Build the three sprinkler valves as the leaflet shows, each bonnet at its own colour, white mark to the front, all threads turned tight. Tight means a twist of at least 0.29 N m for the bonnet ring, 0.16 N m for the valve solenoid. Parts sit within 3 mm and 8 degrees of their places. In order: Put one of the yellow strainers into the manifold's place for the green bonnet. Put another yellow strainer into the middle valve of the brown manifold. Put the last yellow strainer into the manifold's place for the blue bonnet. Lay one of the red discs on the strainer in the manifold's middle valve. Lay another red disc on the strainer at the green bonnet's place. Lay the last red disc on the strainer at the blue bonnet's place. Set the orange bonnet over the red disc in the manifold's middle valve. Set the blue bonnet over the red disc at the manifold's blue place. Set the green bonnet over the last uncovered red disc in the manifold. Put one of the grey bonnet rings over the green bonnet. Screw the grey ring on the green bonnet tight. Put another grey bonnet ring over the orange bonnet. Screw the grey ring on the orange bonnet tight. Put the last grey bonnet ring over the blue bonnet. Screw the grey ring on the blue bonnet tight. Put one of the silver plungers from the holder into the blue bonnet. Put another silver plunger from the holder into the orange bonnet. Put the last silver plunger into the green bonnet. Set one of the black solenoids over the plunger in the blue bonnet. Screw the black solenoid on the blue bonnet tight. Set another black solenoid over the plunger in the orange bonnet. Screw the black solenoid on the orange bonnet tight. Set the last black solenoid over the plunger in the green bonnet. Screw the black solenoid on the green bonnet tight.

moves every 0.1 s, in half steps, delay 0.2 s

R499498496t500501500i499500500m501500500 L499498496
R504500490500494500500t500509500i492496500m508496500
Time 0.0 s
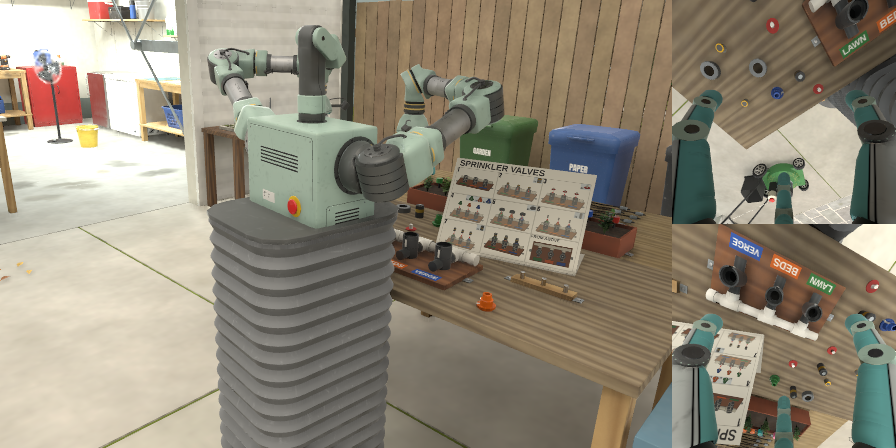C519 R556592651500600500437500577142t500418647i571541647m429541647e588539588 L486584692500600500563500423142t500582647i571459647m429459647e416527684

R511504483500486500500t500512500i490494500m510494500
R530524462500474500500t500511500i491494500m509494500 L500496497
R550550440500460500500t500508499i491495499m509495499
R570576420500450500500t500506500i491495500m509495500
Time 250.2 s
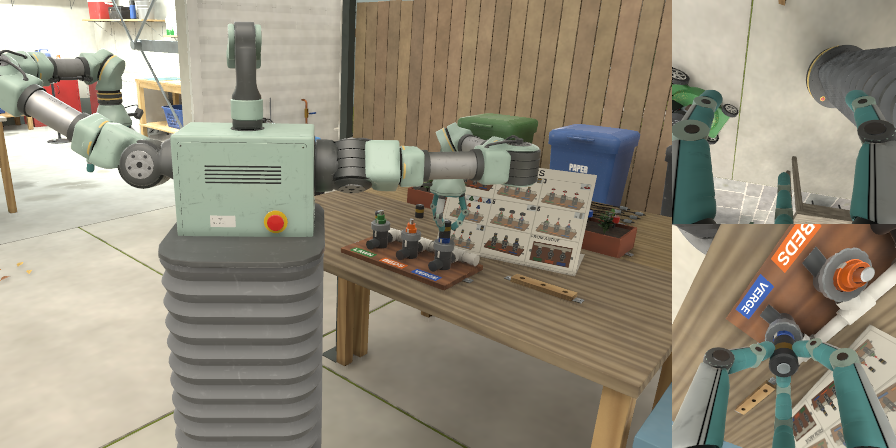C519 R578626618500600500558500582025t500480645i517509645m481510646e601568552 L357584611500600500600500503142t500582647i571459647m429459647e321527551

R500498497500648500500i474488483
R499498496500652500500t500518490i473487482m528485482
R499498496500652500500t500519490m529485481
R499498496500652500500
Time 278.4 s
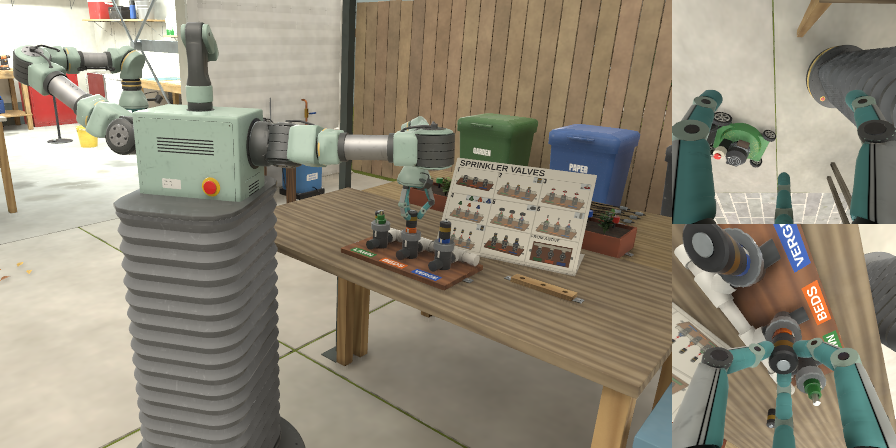C519 R558625638500600500409500542025t500479645i518509645m483510645e558563568 L340584700500600500597500477142t500582647i571459647m429459647e290527652

R500504497499540501500t500499500i501500500m500501500
R500504497499462501500t500498500i502501500m499501500
R500504497500402500500t500497500i502502500m498502500
R500502497500362500500i502501500m498501500
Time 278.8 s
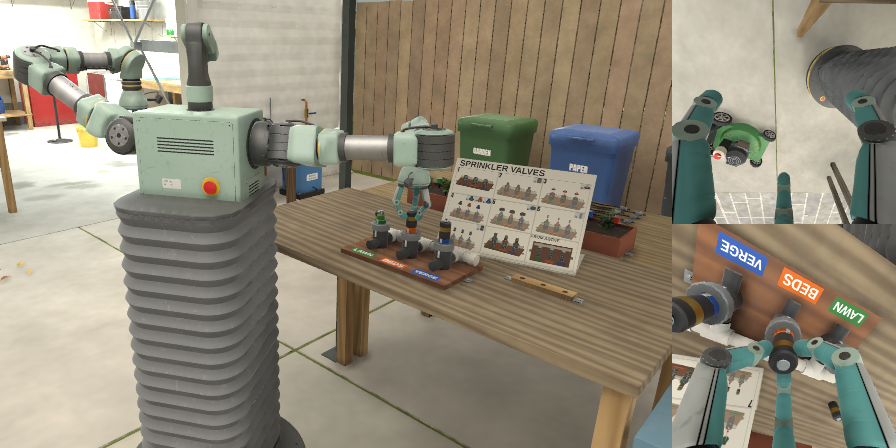C519 R558626638500600500429500571029t500476645i520510645m481511645e558563568 L340584700500600500597500477142t500582647i571459647m429459647e290527652

R499498499500348500500m498501500e501500501
R497496497500346500500t500501500i501500500
R497496497500344500500t500501500
R499496499501344501500t500498501i502502501m497502501
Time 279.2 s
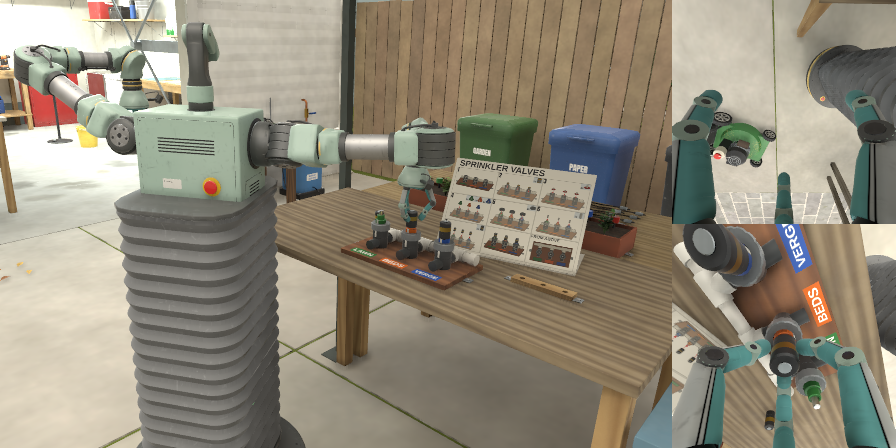C519 R558626638500600499400500497033t500475645i522511645m479512645e558563568 L341584700500600500597500477142t500582647i571459647m429459647e290527651

R499498499501344501500t500496501i503502501m496502501
R499498499501346501500t500496501i503503501
R500498497501346499500e500498500
R499496499501344499500m498501501
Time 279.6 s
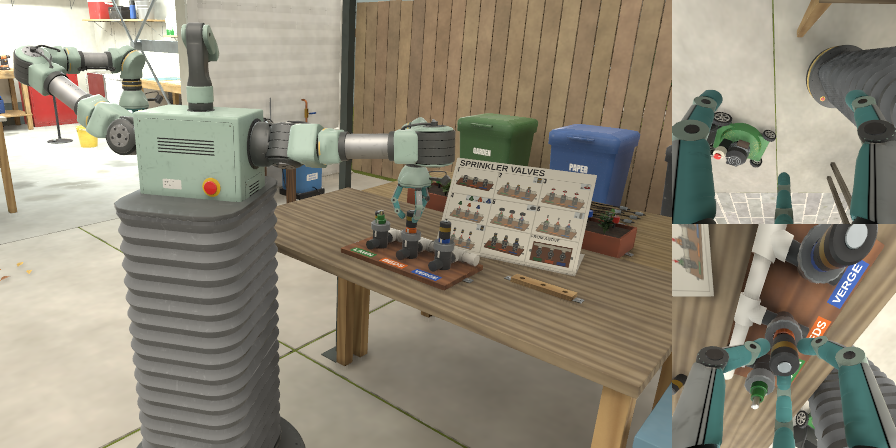C519 R558626638500600500440500420039t500472646i524513646m476514646e558561568 L340584700500600500597500477142t500582647i571459647m429459647e290527651

R499496499500344500500t500499501
R499498499500344500500i501500500
R499498499500344500500
R499498499501344501500
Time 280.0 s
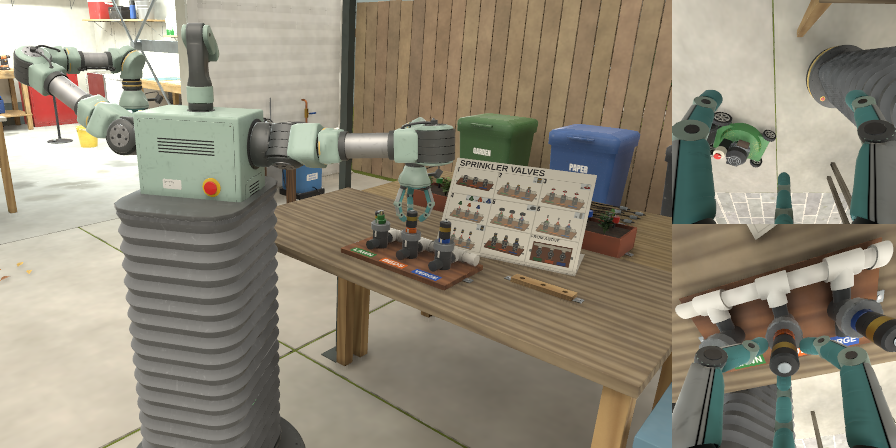C519 R558626638500600500525500403042t500471647i525515646m474515647e558561568 L340584700500600500597500477142t500582647i571459647m429459647e290527651

R499498499500344500500e501500501
R500498497500346500500
R499498499500346500500
R497498497500346500500
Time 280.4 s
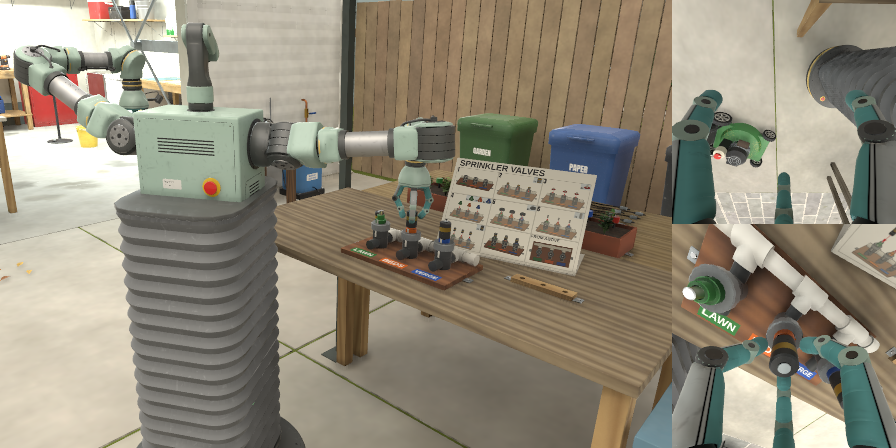C519 R558626638500600500591500459043t500470647i526514646m474515647e557560568 L340584700500600500597500477142t500582647i571459647m429459647e290527651

R497498497500348500500
R497496497500366500500
R499496499500390500500t500505500i497499501m504498500
R499496499501426501500t500512500i490495501m510494500
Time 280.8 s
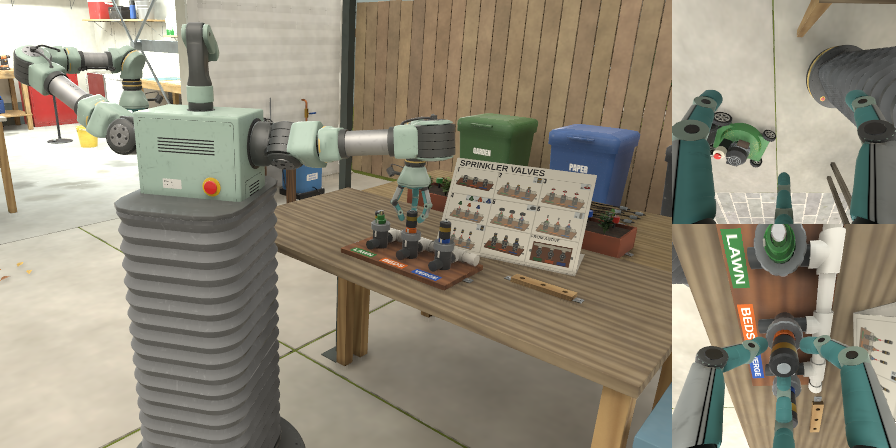C519 R558626638500600500590500543043t500470647i526514646m474515647e557558568 L340584700500600500597500477142t500582647i571459647m429459647e290527651

R500498497500456500500t500506499i495497500m505497499
R500498497500480500500t500508497i490494496m510494496
Rt500515493i482490490m520489489
Rt500521489i475486484m527485484
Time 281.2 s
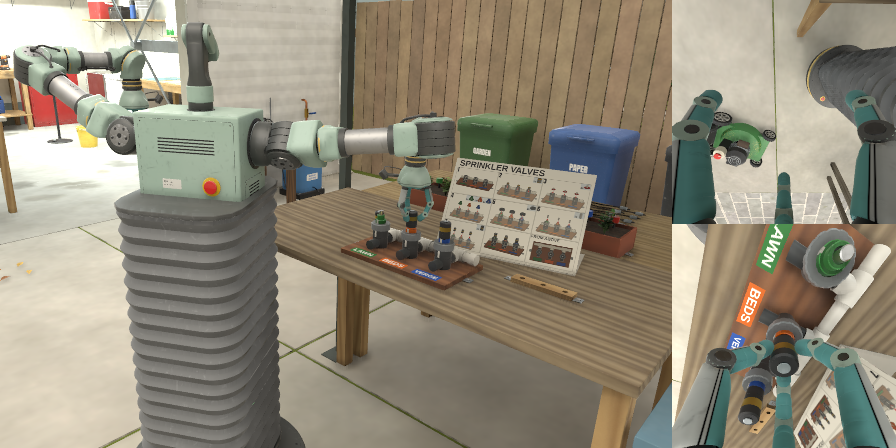C519 R558626638500600500571500571029t500478646i519511646m480511647e557557568 L340584700500600500597500477142t500582647i571459647m429459647e290527651

Rt500517492i481489489m521488488
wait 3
R499494499
R499492499
hold
hold
R499492499500548500500t500520490i478487486m524486485e501510501
R499492499500596500500t500522489i475485484m527484483e501512499
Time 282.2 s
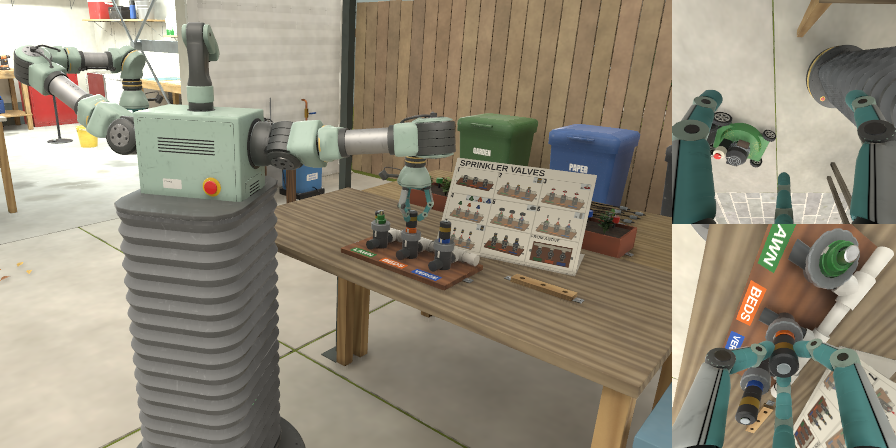C519 R558627638500600500570500571025t500480646i518510645m482510646e557557568 L341584700500600500597500477142t500582647i571459647m429459647e290527651

R499492499500636500500t500523487i474485482m528483481e501514499
R499492499500648500500t500523488e501510499
R499492499500652500500m527483482e501510499
R497492500501652499500e501508501
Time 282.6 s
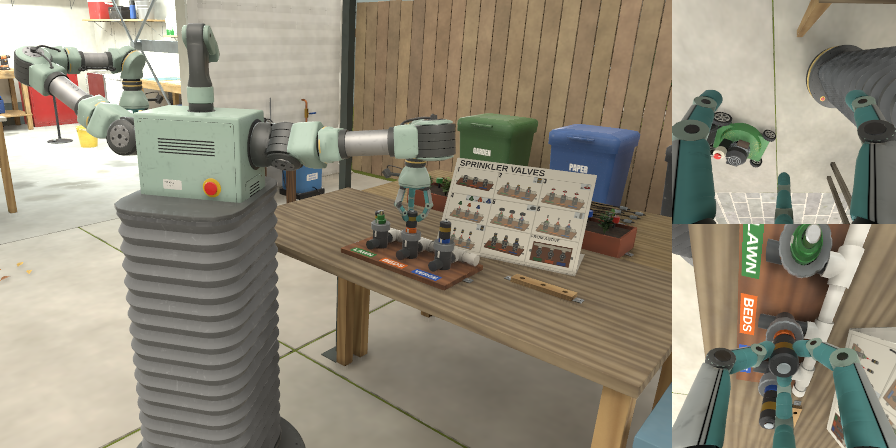C519 R558627638500600499596500527024t500480646i518509645m483510646e557559568 L341584700500600500597500477142t500582647i571459647m429459647e290527651

R497492500501652499500e501508501
R497492500501652499500e501508501
R499492499500652500500e501510499
R499492499500652500500
